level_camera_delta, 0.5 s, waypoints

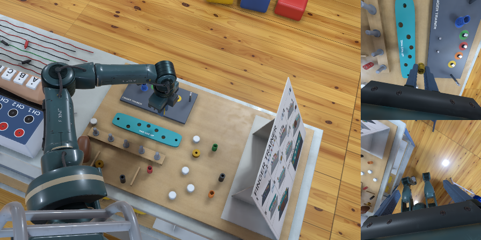R 173 890 64, 0 100 0, 31 0 -95, 110. L 13 1114 678, 0 100 0, 53 0 85, 17. Base. Camera 1217, 6 87 50, 100 -7 0

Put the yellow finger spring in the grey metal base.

R500500500 L552515592501500500483 B500500500
